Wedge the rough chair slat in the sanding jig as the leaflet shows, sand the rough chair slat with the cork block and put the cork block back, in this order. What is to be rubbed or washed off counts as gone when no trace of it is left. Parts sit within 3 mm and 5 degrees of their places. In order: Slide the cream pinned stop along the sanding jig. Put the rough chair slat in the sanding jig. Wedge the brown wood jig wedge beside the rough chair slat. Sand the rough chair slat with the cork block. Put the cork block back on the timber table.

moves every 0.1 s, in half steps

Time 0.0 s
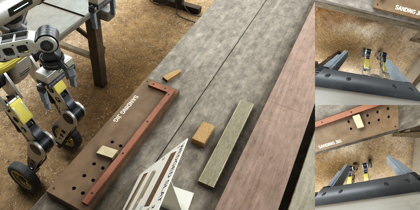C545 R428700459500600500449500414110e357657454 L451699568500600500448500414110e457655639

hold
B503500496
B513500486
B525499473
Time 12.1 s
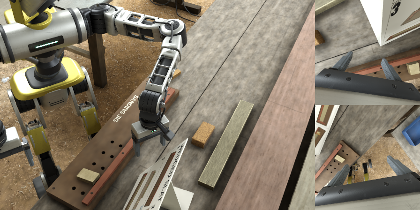C545 R407700387500600500413501451110e342657418 L501739438500600500410500456085e518672508

L598502537500538500500e522498545
L597502535500538500500
L599500534500538500500
L600500536501538497500
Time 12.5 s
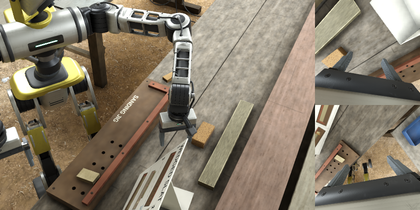C545 R407700387500600500413500451110e342657418 L523739446499600500401499483085e523673518

L598500537501538497500
L598500537500540500500
L598500537500540500500e504500513
L598500537499538498500
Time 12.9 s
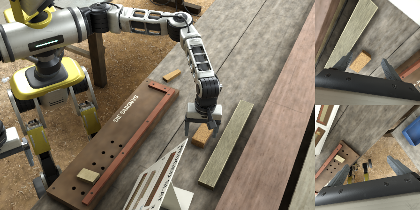C545 R407700387500600500413500451110e342657418 L544739454499600500401499512085e524675523

L599500534499538498500
L597510535500538500500
L586524529500536500500
L572536525501532497500
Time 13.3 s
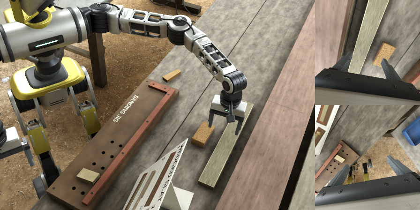C545 R407700387500600500413500451110e342657418 L565741462499600500408499539085e524678520

L542542513501522497500
L514542502
L501528497
hold
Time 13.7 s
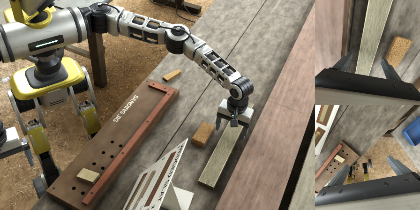C545 R407700387500600500413500451110e342657418 L571749464499600500412499547085e522683515

hold
hold
L500520500
L500538500
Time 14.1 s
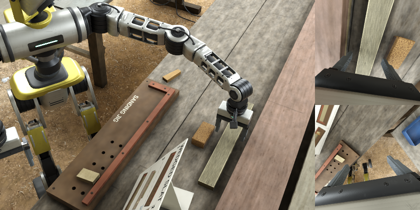C545 R407700387500600500413500451110e342657418 L571752464500600500412500547085e522684515

L499540498
L499528498
L498516501
hold
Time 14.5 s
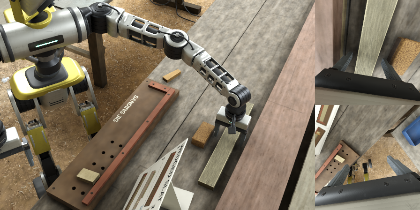C545 R407700387500600500413500451110e342657418 L570757463500600500412500547085e521687514

hold
hold
L502498499500498500460
L500500500500498500460
L500500500500500500460
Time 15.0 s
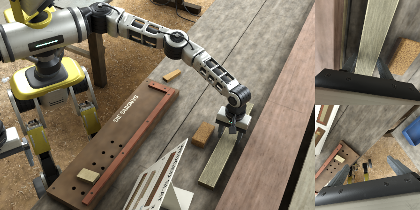C545 R407700387500600500413500451110e342657418 L570757463500600500411500546056e521687514

L500500500500502500490
L500500500500500500490
L500500500500500500490
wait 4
L500476500
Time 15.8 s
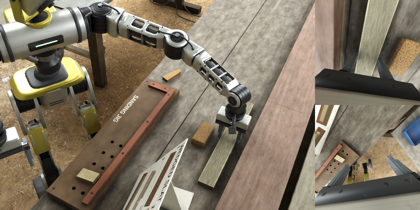C545 R407700387500600500413500451110e342657418 L570757463500600500412500547056e521687513

L498450501e510466520
L484426508
L467418518
L448436530
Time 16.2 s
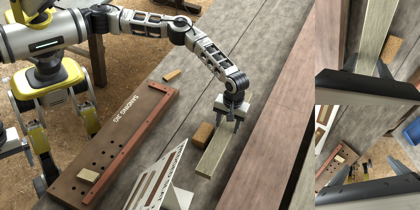C545 R407700387500600500413500451110e342657418 L566742466501600500411500547056e524679523

L430462539498502501500
L417482545
L412490547
L407496547e498496579
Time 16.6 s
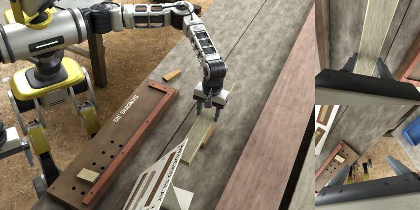C545 R407700387500600500413500451110e342657418 L548739476501600500412501547056e527676543

L403498543e496498564
L400498533501502502500e494500552
L398498523e495502536
L395496513e497500517
